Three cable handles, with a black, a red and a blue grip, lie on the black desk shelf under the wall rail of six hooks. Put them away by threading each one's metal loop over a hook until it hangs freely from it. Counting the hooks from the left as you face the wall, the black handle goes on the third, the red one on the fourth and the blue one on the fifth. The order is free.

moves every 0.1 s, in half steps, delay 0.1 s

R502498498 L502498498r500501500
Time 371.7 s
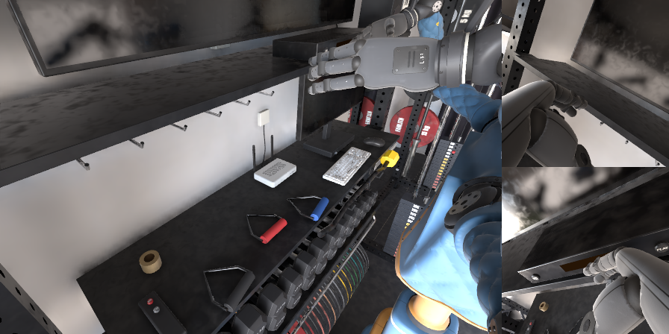C534 R595537471443544431432522570096t517487622i529606624m506607625r482607621e679578494 L539531359477543587597516518096t517513622i529394624m506393625r482393621e554562262

L502502500500502502500t500495502i499506501m500506500r501506500
L502510502497506504500t500489502i499511501m500512500r501512500
L497522508495514505500i499511501m500512500r501512500
L491536515494522509500t500489500i499512500m500512500r501512500
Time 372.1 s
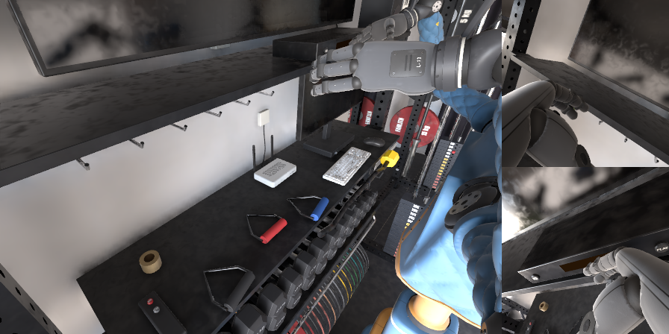C534 R595537471443544431432522570096t517487622i529606624m506607625r482607621e679578494 L539533360479544588597518514087t517505624i528403625m506402625r483402621e553563263

L490546521492526513500t500491500i500505500m500505500r500505500
L490552523491530515500t500497500i500504500m500505500r500505500
L490554523492532513500i500501500m500501500
L489556525494532511500t500492500i500505500m500503500
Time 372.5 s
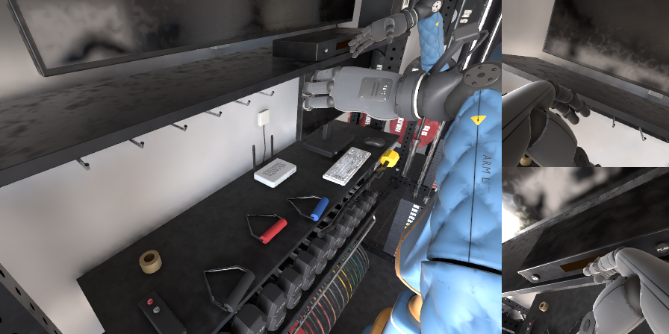C534 R595537471443544431432522570096t517487622i529606624m506607625r482607621e679578494 L536544365494548588596527492070t517497624i527411625m506410625r484410621e544578265

L489558525494532509500t500498500i500501500
L489556525494534509500t500494500i500504500m500503500
L487562528492532509500t500502500i500499500m500501500
L486570532493528507500
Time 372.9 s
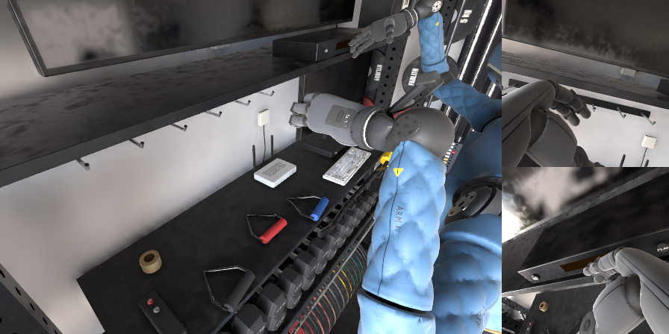C534 R595537471443544431432522570096t517487622i529606624m506607625r482607621e679578494 L534558371512552584588533466063t517492624i527414625m506413625r484412621e537600273

L486578534493522505500m500499500e507570519
L485584538493516505500
L487588538491506503500
L487590538489496502500
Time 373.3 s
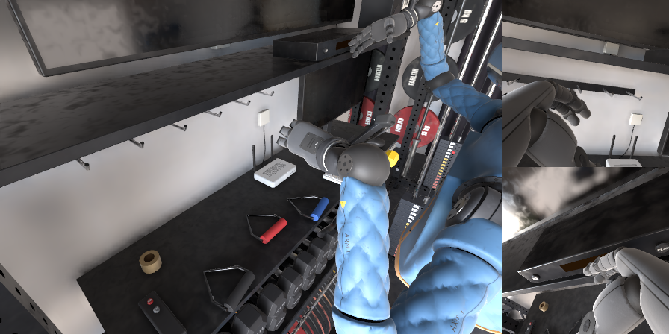C534 R595537471443544431432522570096t517487622i529606624m506607625r482607621e679578494 L530577379523558578581534451065t517494624i527413625m506412625r484412621e538616278

L487588538487492504500
L489588539485488503500
L487588540485486503500
L487588540485486505500
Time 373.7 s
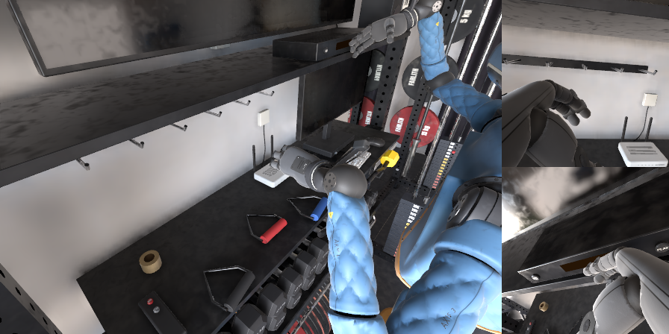C534 R595537471443544431432522570096t517487622i529606624m506607625r482607621e679578494 L526598388516566573583531454066t517494624i527413625m506412625r484412621e540622278

L487586540482488507500
L487586540480490509500
L487586540478492510500
L487586540477496512500
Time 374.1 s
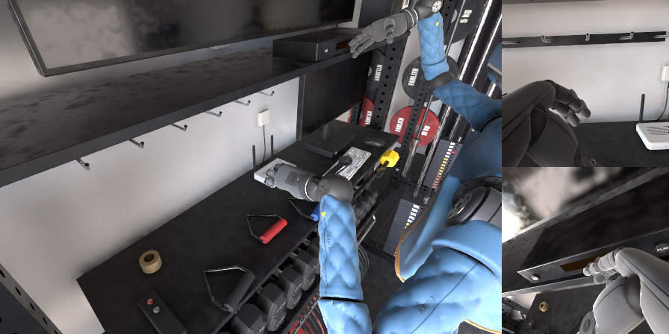C534 R595537471443544431432522570096t517487622i529606624m506607625r482607621e679578494 L522618397507577564585529456066t517494624i527413625m506412625r484412621e537625284

L489586541476500512500
L489588541473502513500
L487586540473504515500
L489584539471506517500
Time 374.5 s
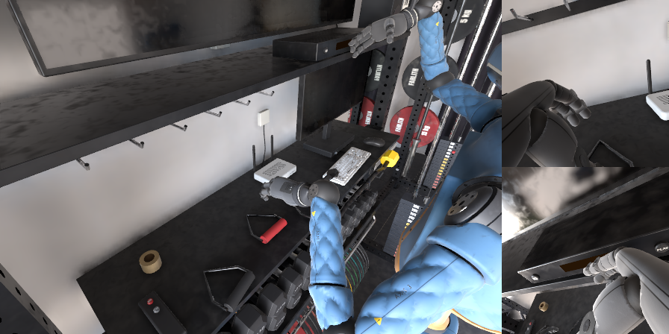C534 R595537471443544431432522570096t517487622i529606624m506607625r482607621e679578494 L519639406499588548582528450066t517494624i527413625m506412625r484412621e537634297

L492580531470506519500
L496574524472508519500
L499564514476508518500
L501550506481508517500
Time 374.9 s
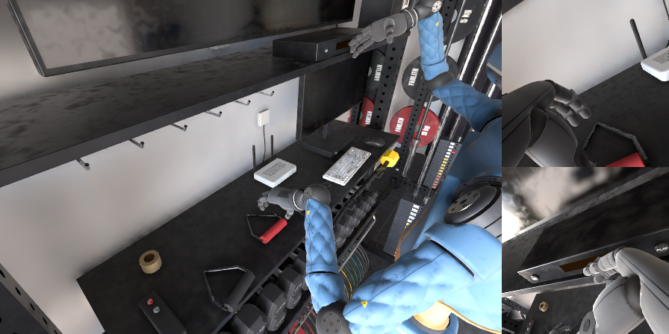C534 R595537471443544431432522570096t517487622i529606624m506607625r482607621e679578494 L516657412488595527575527440066t517494624i527413625m506412625r484412621e537639307

L502534502486506512500
L502520500491504506500
L502510498495502503500
hold
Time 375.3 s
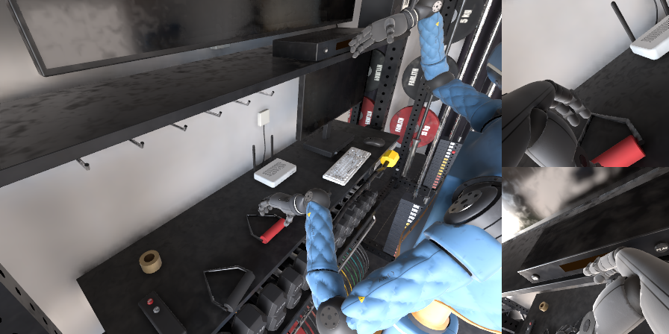C534 R595537471443544431432522570096t517487622i529606624m506607625r482607621e679578494 L516665413481597518570526434066t517494624i527413625m506412625r484412621e538641311

hold
L503498496500500500500
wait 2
L503496496
L503494494
L503496496
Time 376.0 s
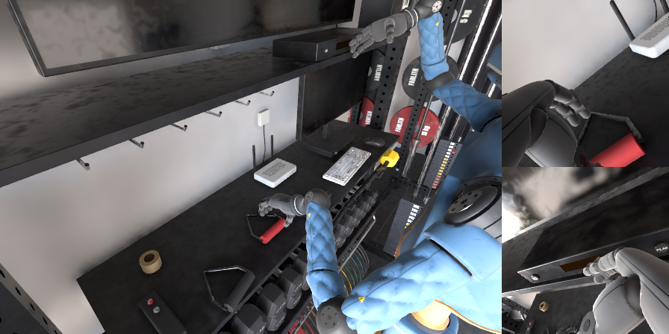C534 R595537471443544431432522570096t517487622i529606624m506607625r482607621e679578494 L516665413481597518570526434066t517494624i527413625m506412625r484412621e538641310

hold
hold
L501504496t500499500i500502500m500503500r500503500
L499512492t500497500i500504500m500505500r500505500
L500524488i500505500m500505500
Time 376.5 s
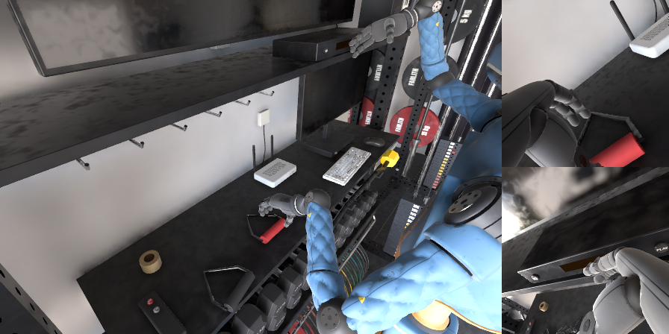C534 R595537471443544431432522570096t517487622i529606624m506607625r482607621e679578494 L516665412481597518570526434065t517494624i527413625m506412625r484412621e538642310

L498532487i500505500m500505500r500505500
L496536491t500497500i500505500m500505500r500505500
L497536495i500505500m500505500r500505500
L498530500t500497500i500505500m500505500r500505500e504504501
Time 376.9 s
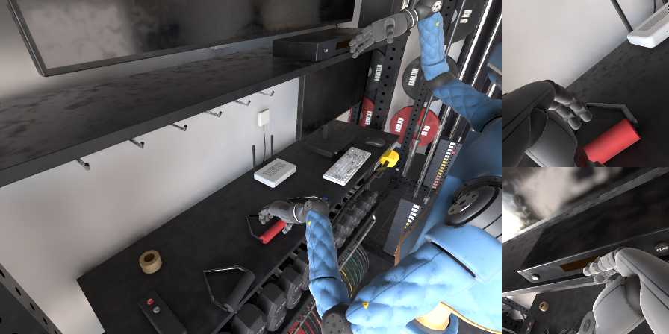C534 R595537471443544431432522570096t517487622i529606624m506607625r482607621e679578494 L515672411481597518570526434056t517491624i527419625m506419625r484419621e540643307

L498520502t500497500i500505500m500505500r500505500
L498512500t500496500i500505500m500505500r500505500
L500508500t500496500i499505500m500505500r500505500
Lt500496500i499505500m500505500r500505500
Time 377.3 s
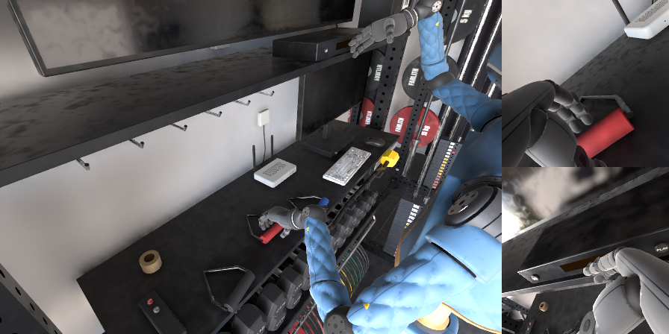C534 R595537471443544431432522570096t517487622i529606624m506607625r482607621e679578494 L514678411481597518570526434046t517488624i526425625m506425625r485425621e541644307

Lt500495500i499506500m500505500r500505500
Lt500495500i499506500m500505500r500505500
Lt500494500i500501500m500501500r500505500
Lt500494500r500505500
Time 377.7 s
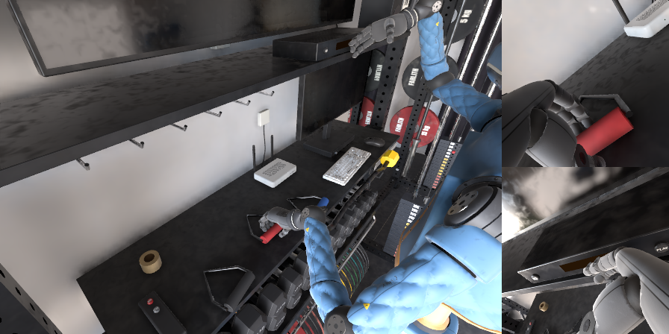C534 R595537471443544431432522570096t517487622i529606624m506607625r482607621e679578494 L514679411481597518570526434035t517482624i526431625m506430625r485431621e541644307

Lt500494500r500505500
Lt500494500m500499500r500500499
Lt500498500i500502500m500501500r500501499
Lt501486497i499508498m500504499r500503499
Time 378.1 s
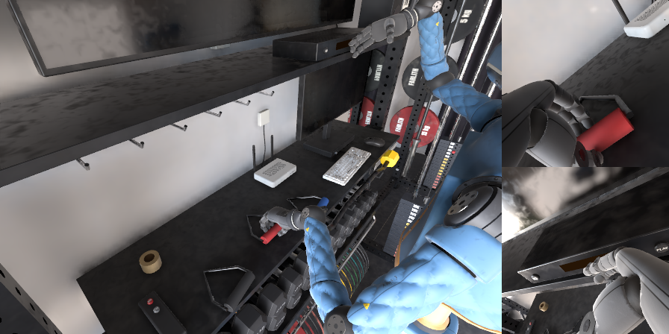C534 R595537471443544431432522570096t517487622i529606624m506607625r482607621e679578494 L514678411481597518570526434029t517476624i526431625m506430625r486433621e541644307

Lt502475492i499515496m500508498r500503499
Lt503466487i498519494m500510497r500505499
L502498498500498500500
Lt504467487i498519494m500511497
Lm500511496r500506498
hold
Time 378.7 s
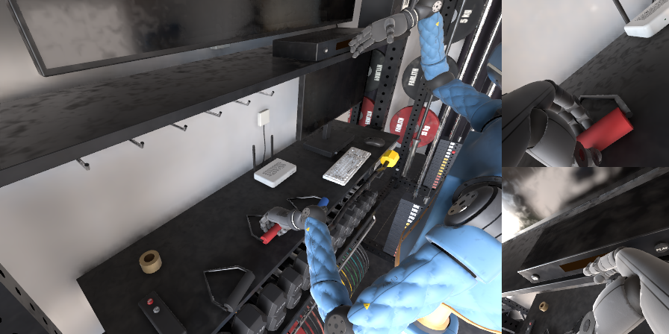C534 R595537471443544431432522570096t517487622i529606624m506607625r482607621e679578494 L514679411481597518571526434024t517474624i525433625m506433625r486433621e542644307

hold
L500498498
hold
L500498500
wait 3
L502488498
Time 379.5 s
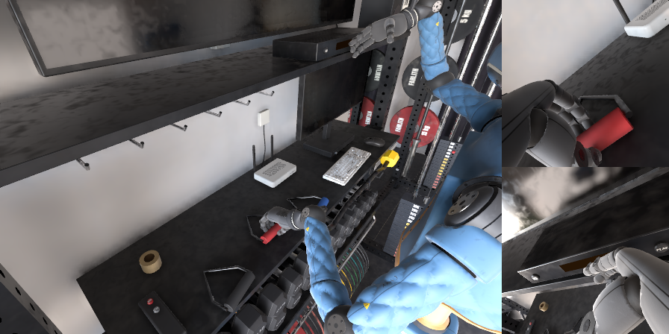C534 R595537471443544431432522570096t517487622i529606624m506607625r482607621e679578494 L514679411481597518571526434024t517474624i525433625m506433625r486434621e542644308

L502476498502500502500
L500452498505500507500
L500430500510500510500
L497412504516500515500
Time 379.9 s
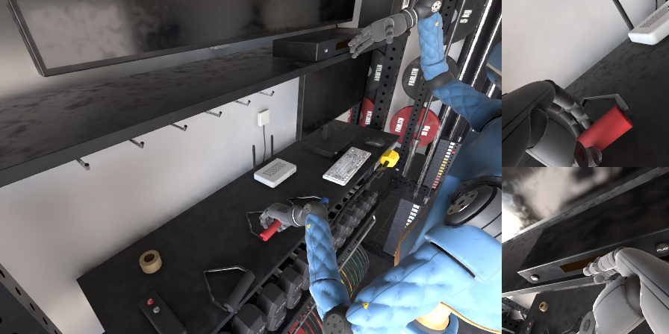C534 R594537471443544431432522570096t517487622i529606624m506607625r482607621e679578494 L514672411478596520570530435024t517473624i525433625m506433625r486436620e541643307

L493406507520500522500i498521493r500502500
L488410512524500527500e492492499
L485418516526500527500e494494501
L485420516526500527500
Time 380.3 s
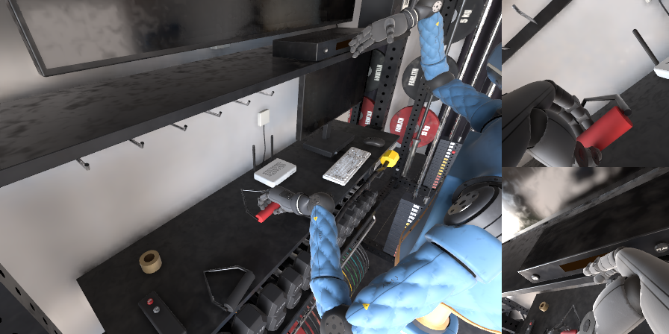C534 R595537471443544431432522570096t517487622i529606624m506607625r482607621e679578494 L511653414463586534563551441024t517473624i525433625m506433625r486435620e539641306

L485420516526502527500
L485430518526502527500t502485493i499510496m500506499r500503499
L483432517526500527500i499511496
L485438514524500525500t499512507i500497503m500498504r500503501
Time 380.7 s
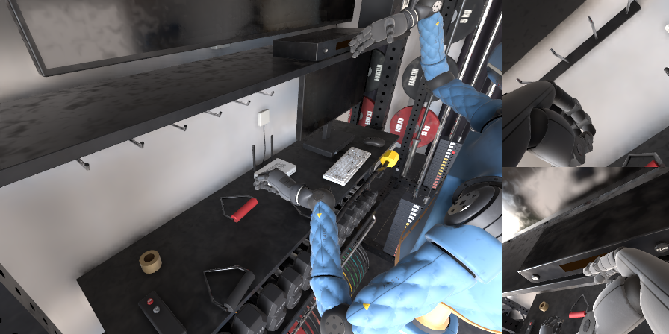C534 R595537471443544431432522570096t517487622i529606624m506607625r482607621e679578494 L506635419447568550550573453000t518453617i524444622m506444621r486439620e539642307

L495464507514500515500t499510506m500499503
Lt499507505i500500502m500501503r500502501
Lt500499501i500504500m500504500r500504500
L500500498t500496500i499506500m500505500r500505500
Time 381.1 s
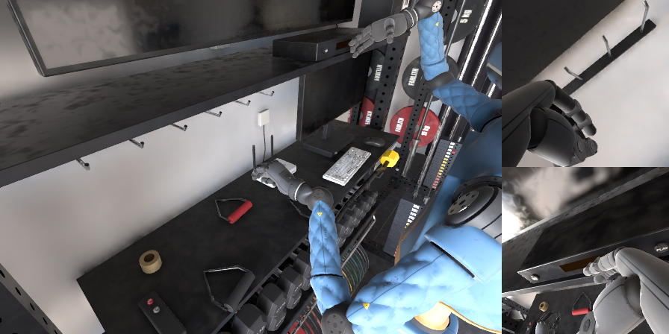C534 R595537471443544431432522570096t517487622i529606624m506607625r482607621e679578494 L504629421441559555543581459002t517462624i524442625m506444625r486441621e541644309

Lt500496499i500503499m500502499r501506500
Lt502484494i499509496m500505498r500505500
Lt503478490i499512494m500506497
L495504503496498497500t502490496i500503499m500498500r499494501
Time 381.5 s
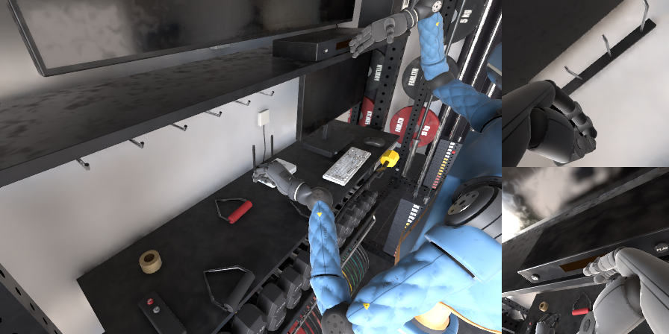C534 R595537471443544431432522570096t517487622i529606624m506607625r482607621e679578494 L504629421441559555543581459000t517456622i524447624m506448624r487448621e541644309

L488512510493498493500t501517502i502483502m500481502r498477502
L476526520488496488500t499534502i503470501m500470501r497467500
L462540532483494483500t500534502m500469500
L454550539480496476500t500526500i502480499
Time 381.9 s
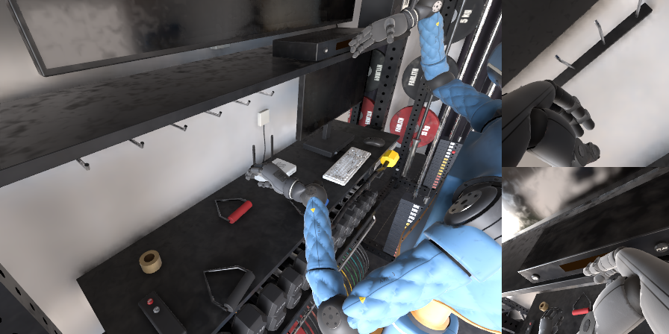C534 R595537471443544431432522570096t517487622i529606624m506607625r482607621e679578494 L500634425444567549550574455033t516476624i526426626m506426625r485422622e539643313

L452554540478496474500r499494499
L450552540478496474500
L452550538479496472500i500498500r500498500
L457552533481496470500e483470562
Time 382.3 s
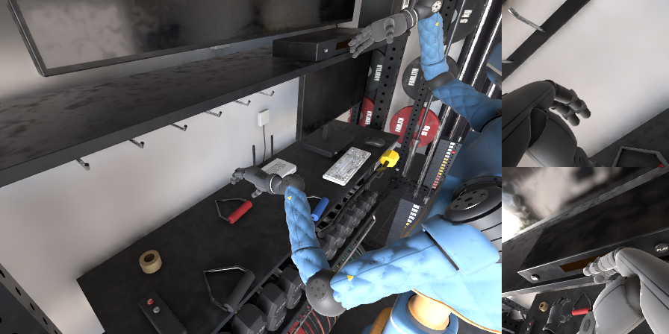C534 R595537471443544431432522570096t517487622i529606624m506607625r482607621e679578494 L489647434458584535564554446065t517494624i527413625m506412624r484413621e536640326

L465558526481498470500
L477558516484498475500
L491554506487498481500
L498538500490500486500
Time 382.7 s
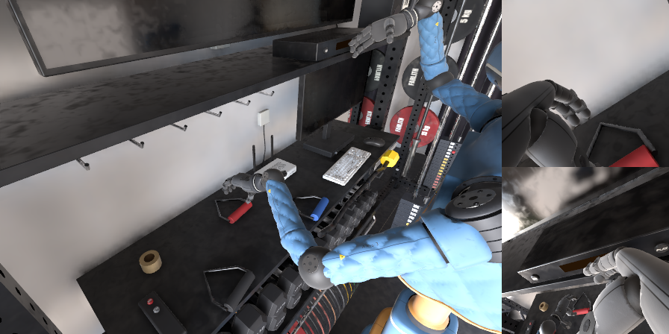C534 R595537471443544431432522570096t517487622i529606624m506607625r482607621e679578494 L483661439477595522575532442066t517494624i527412625m506412624r484412621e533635338

L501522496495500493500
L501508496498498498500
hold
hold
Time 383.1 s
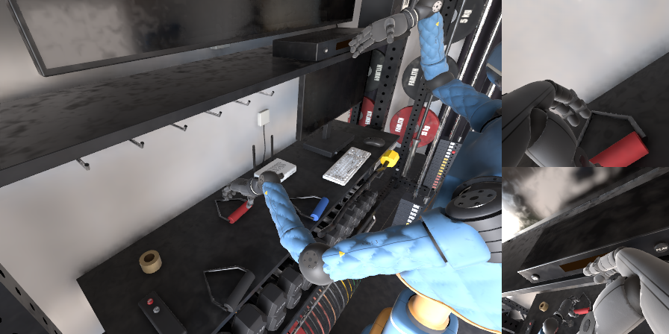C534 R595537471443544431432522570096t517487622i529606624m506607625r482607621e679578494 L483666439482597518577526441066t517494624i527412625m506412624r484412621e534635340

L502498498
Lt500498500i500501500m500502500r500502500
L503502496t500496500i500504500m500505500r500505500
L503510494t500496500
L504522491t500496500i500504500m500505500r500505500
L506532489t500496500i500504500m500505500r500505500
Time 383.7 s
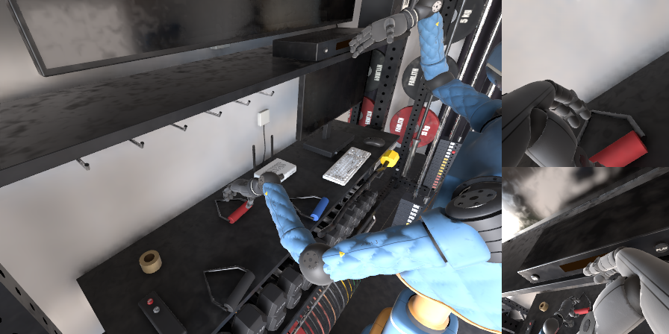C534 R595537471443544431432522570096t517487622i529606624m506607625r482607621e679578494 L483667439481597519577526441059t517491624i527415625m506416624r484416621e534636340

L504536491500498500500i500505500m500505500r500505500
L501534494t500496500i500504500m500505500r500505500
L500528500t500496500i500505500m500505500r500505500
L498520502t500496500i500505500m500505500r500505500
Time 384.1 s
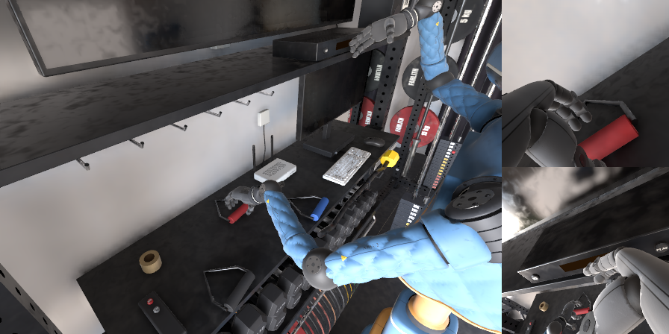C534 R595537471443544431432522570096t517487622i529606624m506607625r482607621e679578494 L483675437481597518577526442050t517488624i527420625m506422625r485422621e536639339

L498512500t500496500i499505500m500505500r500505500
L500506498t500496500i499506500m500505500r500505500
Lt500496500i499506500m500505500r500505500
L502498498t500495500i499506500m500505500r500505500
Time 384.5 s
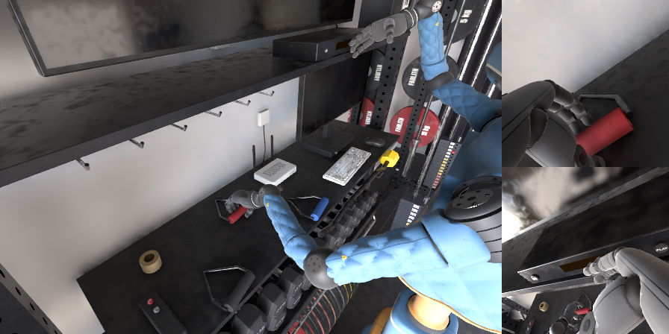C534 R595537471443544431432522570096t517487622i529606624m506607625r482607621e679578494 L482679438481597518577526442039t517483624i526426625m506428624r485428621e537639340

Lt500495500i499506500m500501500r500505500
Lt500495500i499506500m500499500r500500499
Lt500495500i500501500r500499500
Lt500495499i500504499m500502500r500501500
